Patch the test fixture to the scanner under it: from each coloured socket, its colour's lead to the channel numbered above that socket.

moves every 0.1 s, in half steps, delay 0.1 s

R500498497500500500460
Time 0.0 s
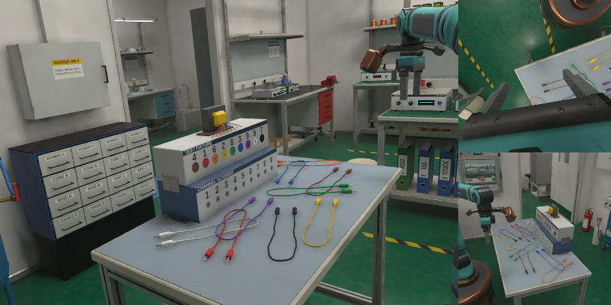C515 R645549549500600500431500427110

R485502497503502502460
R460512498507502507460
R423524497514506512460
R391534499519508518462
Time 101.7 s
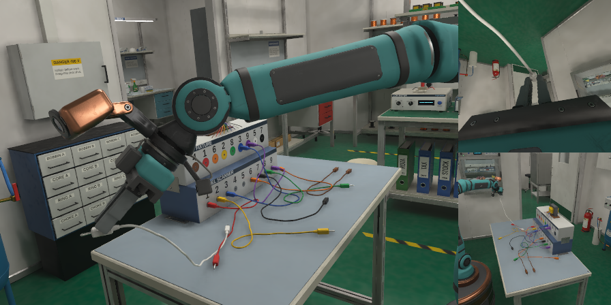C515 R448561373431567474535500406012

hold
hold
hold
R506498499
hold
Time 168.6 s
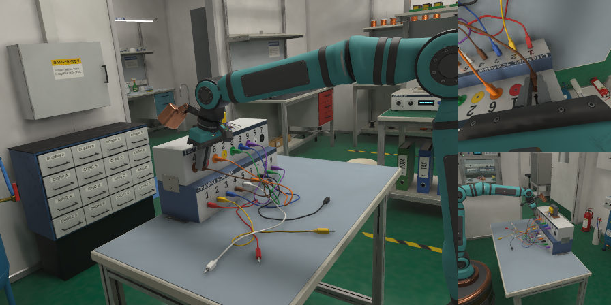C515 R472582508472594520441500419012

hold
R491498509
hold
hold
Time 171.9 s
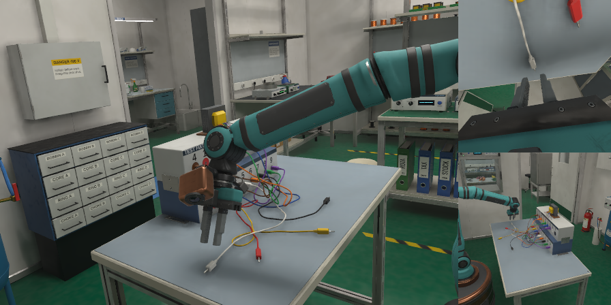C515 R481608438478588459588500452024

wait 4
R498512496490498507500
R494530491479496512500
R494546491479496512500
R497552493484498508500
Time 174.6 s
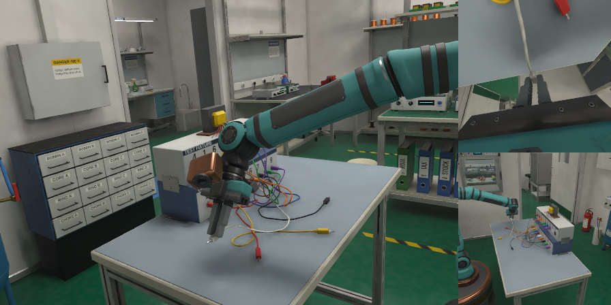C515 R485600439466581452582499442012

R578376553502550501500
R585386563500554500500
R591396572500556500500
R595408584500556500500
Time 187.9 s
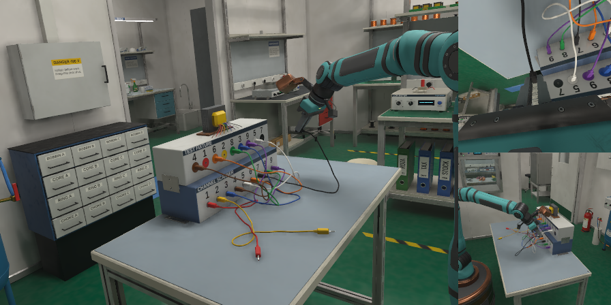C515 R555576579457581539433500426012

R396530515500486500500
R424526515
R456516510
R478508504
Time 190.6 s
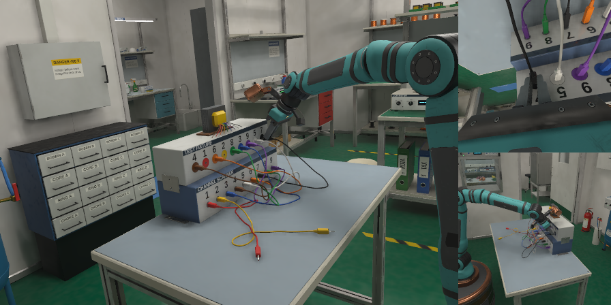C515 R529582585453581534441500419012

R480498511
R483498510
hold
hold
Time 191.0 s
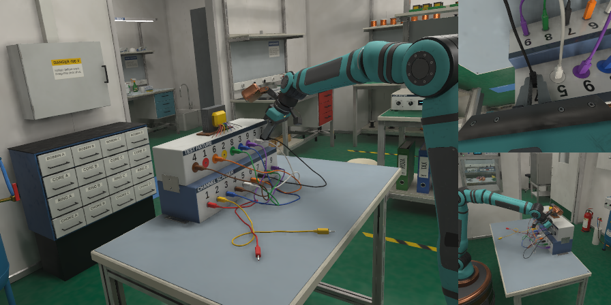C515 R527582586453582534441500419012

R496498502
R500498497503500502512
R502498497
hold
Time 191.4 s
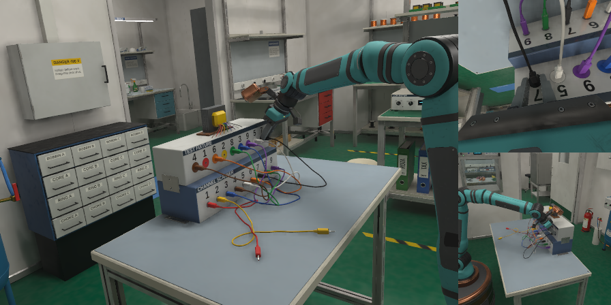C515 R527582587453582534441500419023

R505494493
R503490492
R508472486
R515452472500494500500
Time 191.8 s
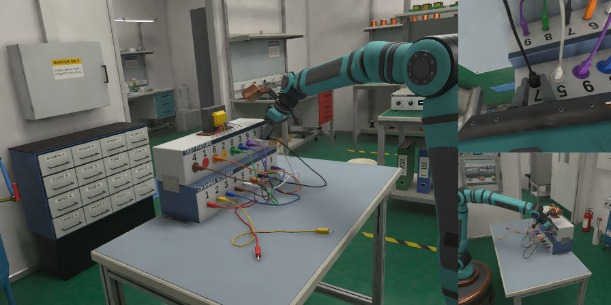C515 R527581586453581535441500419024

R522442430500478500500
R522452389498462499500
R515476354498446496500
R507498338498436496500
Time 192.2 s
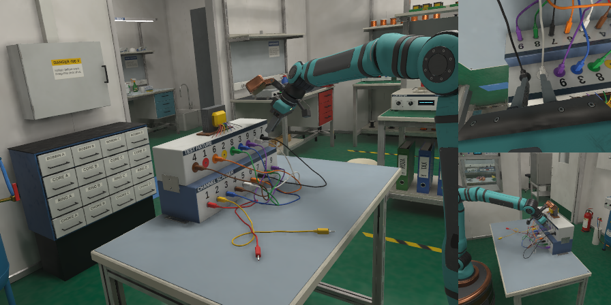C515 R531573573448581527454500411024

R498516332498430496500
R495524330498428496500
R491524329498428496500
R488526330498426496500
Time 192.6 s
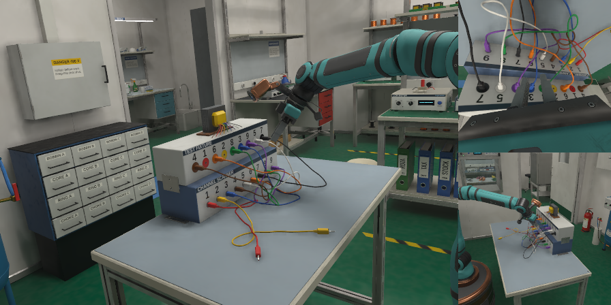C515 R531576544444583504494501400024

R482524331499424494500
R478524333499422494500
R473524334499422494500
R469526339499422494500
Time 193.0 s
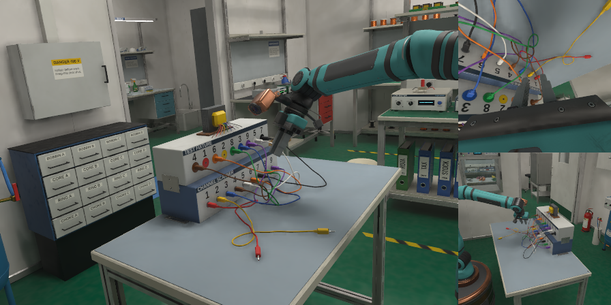C515 R528580514450585480539502408024

R466532341499422494500
R460534345501422496500
R456540347501422496500
R453544352502422497500
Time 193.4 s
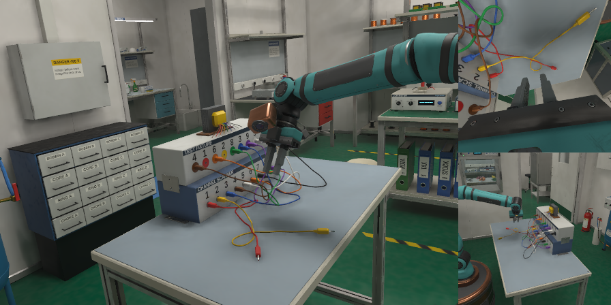C515 R521586487467586461577501436024

R451552358502424497500
R452558363501426498500
R455564377501434498500
R460566393501442498500
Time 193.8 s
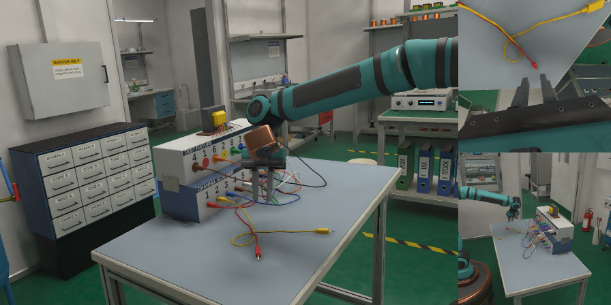C515 R513596462489588453597500477024

R471562423500460500500
R482552453500474500500
R493534478
hold
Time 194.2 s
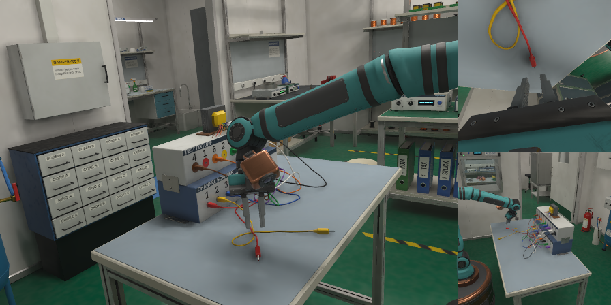C515 R508606449501588453600500501024

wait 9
R502498501
hold
hold
R503498500
hold
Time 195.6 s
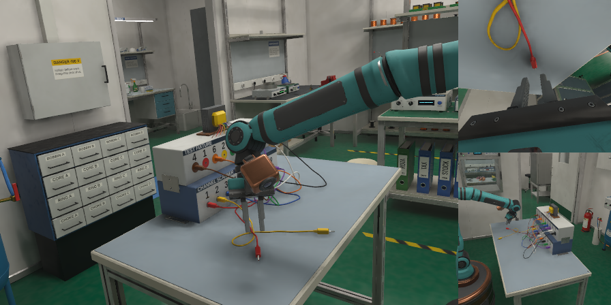C515 R508608449501588453600500502024

hold
R505514493489502502500
R505530489479504502500
R506548487477506501500
R504552491483504500500
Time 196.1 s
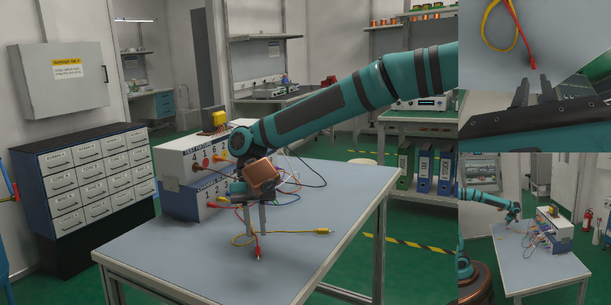C515 R508611448500584446600500501024

R505546493
R502536497
R503520500
hold
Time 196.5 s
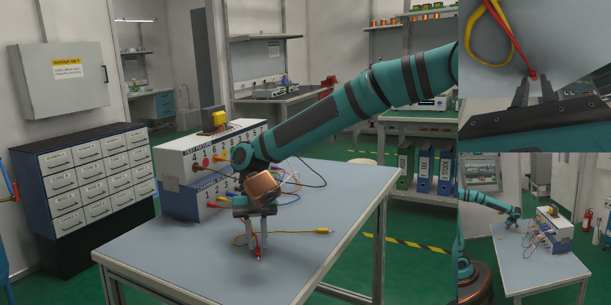C515 R509619447499581441600500499024

hold
hold
R500498500500500500476
hold
hold
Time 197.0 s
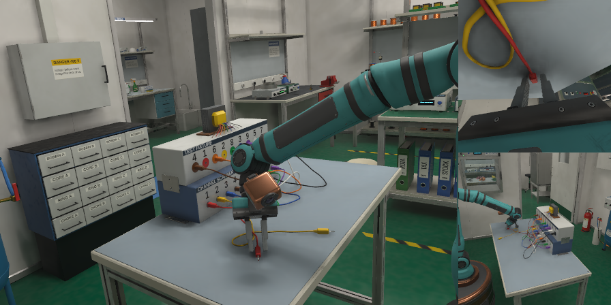C515 R509620447499581441600500499017

hold
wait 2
R501472506500506500500
R501444516500514500500
R500406534500536500500
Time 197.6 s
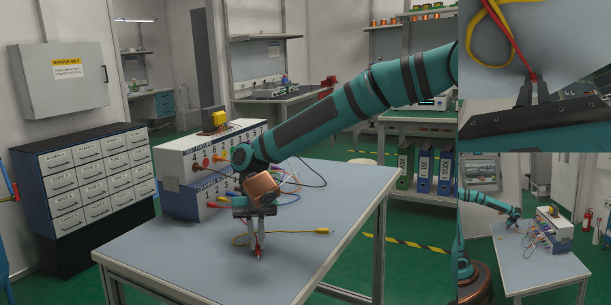C515 R508618448498581441600500497012

R499386553500558500500
R497384567500576503500
R496394571500584503500
R496412571502588501500
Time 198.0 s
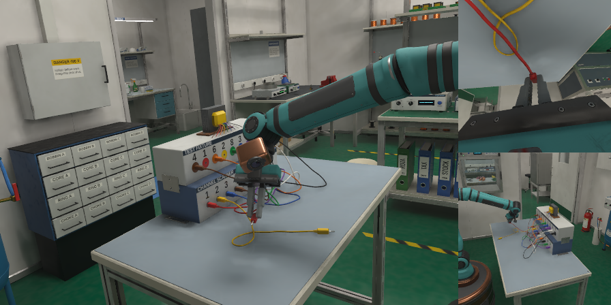C515 R508599457478581446593500462012

R496424571502590501500
R495434570502590501500
R496442568502590501500
R491450567502590501500
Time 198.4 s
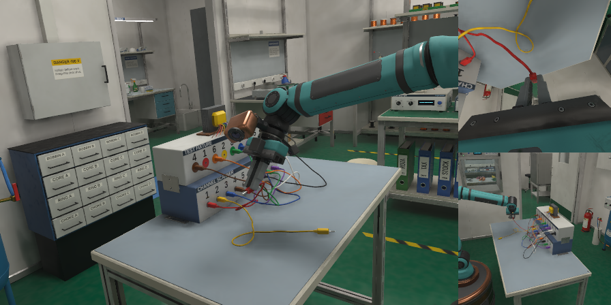C515 R507586470453581465559500419012

R491456567502590501500
R489460568502590501500
R486466568503590500500
R479470571504590501500
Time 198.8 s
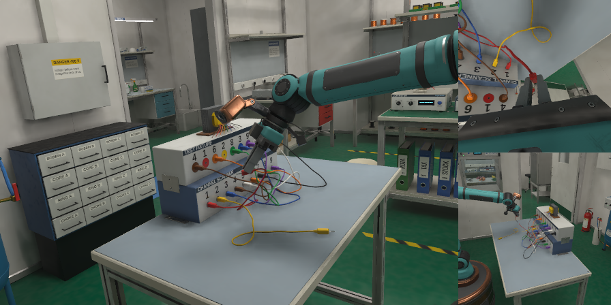C515 R505578482442581495508499400012

R473476576504586501500
R456488594503580502500
R440504609502572501500
R424522608503552500500
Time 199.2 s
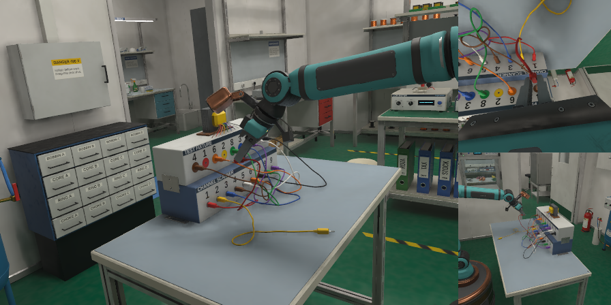C515 R499575497447581525457499410012

R419534594503530500500
R429534570
R445528547
R468516524
